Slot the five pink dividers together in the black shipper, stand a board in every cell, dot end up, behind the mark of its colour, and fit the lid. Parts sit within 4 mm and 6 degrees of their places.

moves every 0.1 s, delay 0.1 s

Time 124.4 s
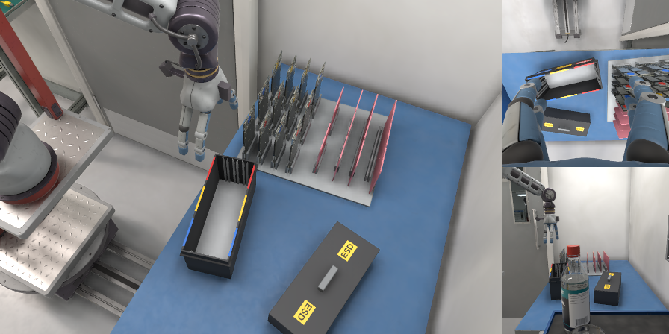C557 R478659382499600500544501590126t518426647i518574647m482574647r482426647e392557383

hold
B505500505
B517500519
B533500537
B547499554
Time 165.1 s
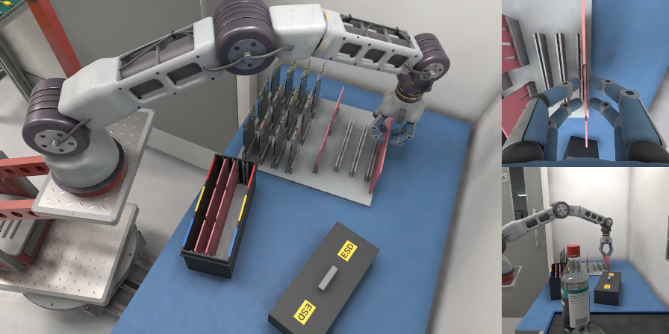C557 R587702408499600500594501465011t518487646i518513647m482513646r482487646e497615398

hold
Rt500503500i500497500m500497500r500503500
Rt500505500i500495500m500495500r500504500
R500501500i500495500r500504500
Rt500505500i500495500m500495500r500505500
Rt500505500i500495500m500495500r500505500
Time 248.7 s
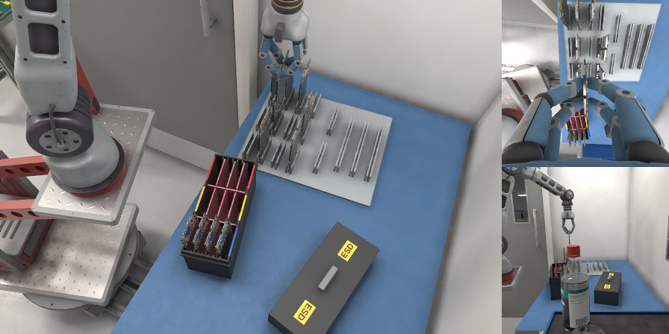C557 R516651418501600500594499467000t518492646i518508646m482508646r482492646e431557396

R464484454499496500500
R463489453499496500500
R463493453499496500500
R462494453499496499500
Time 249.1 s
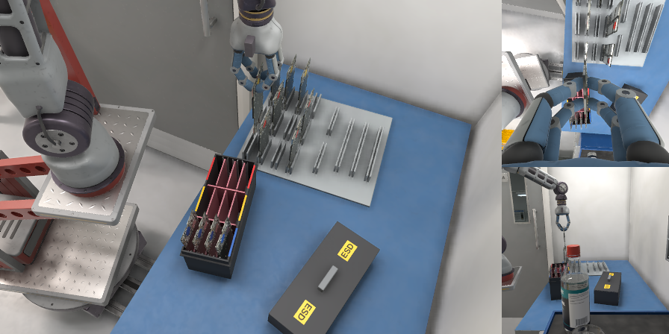C557 R501645399502600500596498473000t518492646i518508646m482508646r482492646e412552389

R463495452499496499500
R463495452500496499500
R463496452500496500500
R463497453499497500500
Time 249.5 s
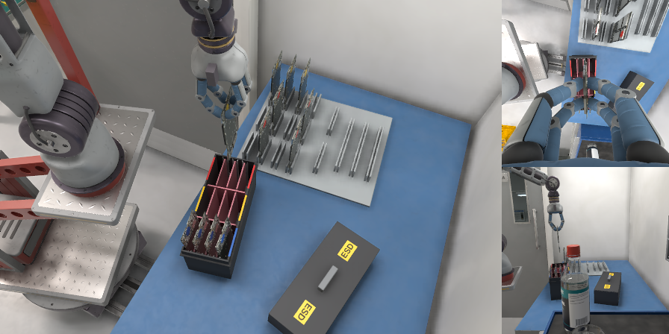C557 R486643380504600501597496478000t518492646i518508646m482508646r482492646e395552388

R466502456498497500500
R472508463
R482515475499498500500
R490517486
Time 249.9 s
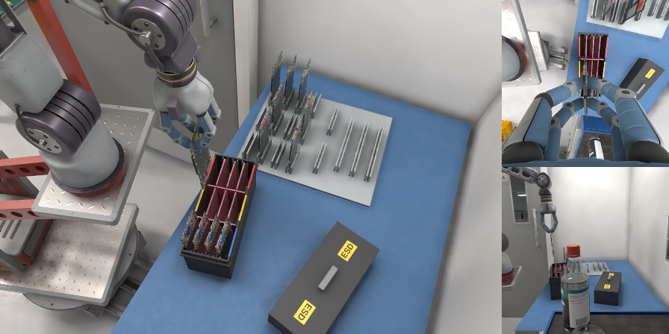C557 R473644363504600500598496482000t518492646i518508646m482508646r482492646e385553392

R497514495
R500508498
R500504500
R500502500
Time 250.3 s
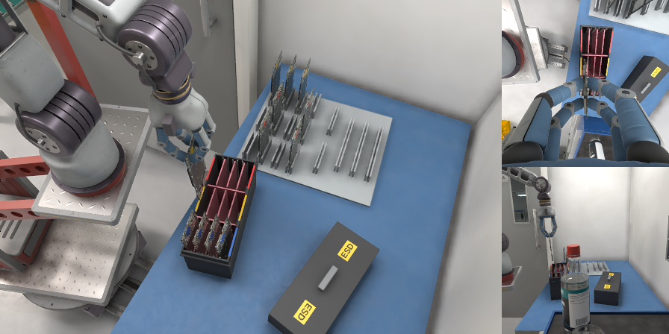C557 R471649361504600500598496483000t518492646i518508646m482508646r482492646e385553393

hold
hold
hold
R501508500
R501517500499501501500
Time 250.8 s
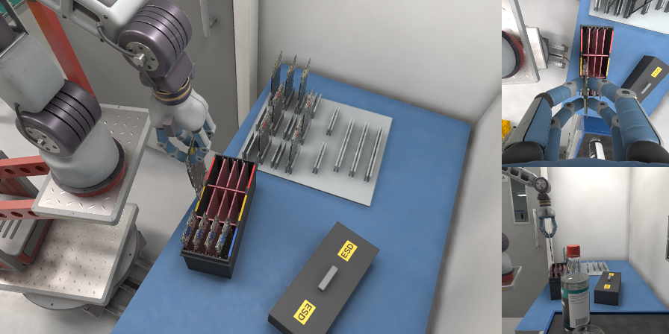C557 R471650361504600500598496483000t518492646i518508646m482508646r482492646e386553393

R502528500
R501533500
R501534500
R500531500
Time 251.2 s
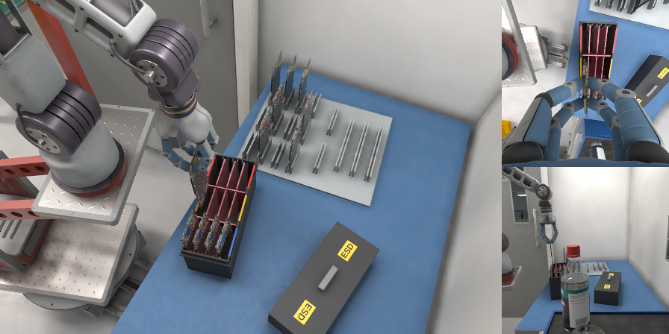C557 R472660361503600499598497482000t518492646i518508646m482508646r482492646e391552391

R500535500
R500540500
R500545500
R500544500
